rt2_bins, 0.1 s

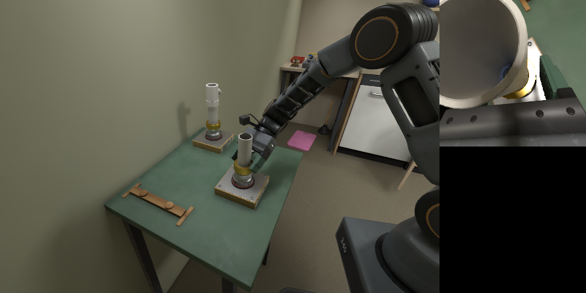R 444 -225 108, 45 64 -62, 81 -58 -1, 70. Camera 404 302 513, 18 -81 -55, -98 -21 -1

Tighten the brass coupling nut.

0 128 128 128 128 129 170 65
